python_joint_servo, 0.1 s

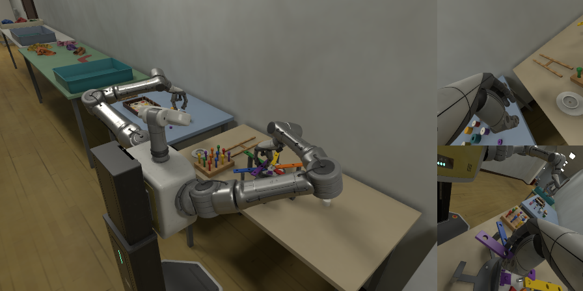R joints 95 69 -75 120 130 -57 -40, 509 -108 158, 2 1 -100, -24 97 0, 17, tips 16 33 134, 25 67 135, 7 67 135, -11 46 60. L joints 101 121 -84 125 98 -64 26, 473 520 247, 0 0 -100, -100 4 0, 28, tips 15 -28 134, 26 -73 136, 7 -73 135, -11 -43 71. Torso joints 563. Base. Camera -362 -841 952, 54 66 -52, 77 -64 -1
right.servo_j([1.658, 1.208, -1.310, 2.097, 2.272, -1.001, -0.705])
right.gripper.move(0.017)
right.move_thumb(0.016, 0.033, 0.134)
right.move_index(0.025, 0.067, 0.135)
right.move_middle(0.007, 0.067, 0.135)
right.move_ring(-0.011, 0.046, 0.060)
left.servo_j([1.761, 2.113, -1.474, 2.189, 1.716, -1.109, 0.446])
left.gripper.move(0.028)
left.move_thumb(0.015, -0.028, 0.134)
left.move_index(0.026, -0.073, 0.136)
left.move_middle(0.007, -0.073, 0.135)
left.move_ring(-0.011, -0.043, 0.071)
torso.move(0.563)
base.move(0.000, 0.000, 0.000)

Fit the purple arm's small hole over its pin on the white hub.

right.servo_j([1.615, 1.243, -1.266, 2.065, 2.380, -1.158, -0.933])
right.gripper.move(0.002)
right.move_thumb(0.015, 0.046, 0.130)
right.move_index(0.025, 0.062, 0.134)
right.move_middle(0.007, 0.061, 0.132)
right.move_ring(-0.011, 0.045, 0.061)
left.servo_j([1.761, 2.112, -1.473, 2.188, 1.715, -1.110, 0.446])
left.gripper.move(0.029)
left.move_thumb(0.015, -0.029, 0.134)
left.move_middle(0.007, -0.072, 0.135)
